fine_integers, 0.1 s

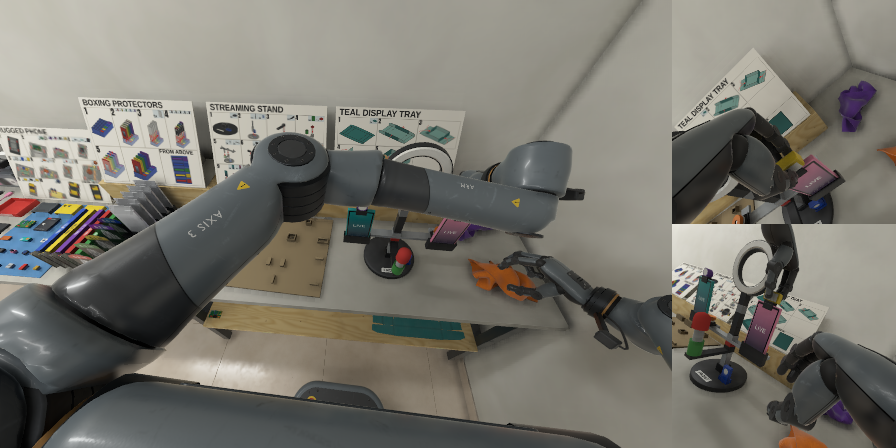R 433 -403 186, 32 49 -81, 82 28 49, 37, tips 17 20 123, 26 73 124, 6 73 125, -13 40 66. L 536 -268 312, 2 3 -100, -100 1 -2, 15, tips 16 -29 123, 25 -61 125, 6 -60 125, -14 -43 56. Head 6 50. Camera 127 8 705, 64 7 -77, 10 -99 0
43261,-40261,18619,16144,25135,9573,3666,1696,2007,12315,2594,7334,12434,560,7312,12468,-1311,4019,6641,53574,-26791,31173,-21841,22068,71,1486,1635,-2905,12348,2472,-6062,12513,560,-6019,12505,-1360,-4326,5612,1024,8728

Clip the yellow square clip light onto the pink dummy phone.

43250,-40274,18618,16146,25133,9570,3662,1631,1929,12337,2584,7324,12434,560,7391,12472,-1317,4005,6616,53529,-26778,32205,-21837,22072,59,2623,1635,-2254,12348,2572,-6911,12513,560,-6868,12505,-1360,-4176,5962,1020,8728
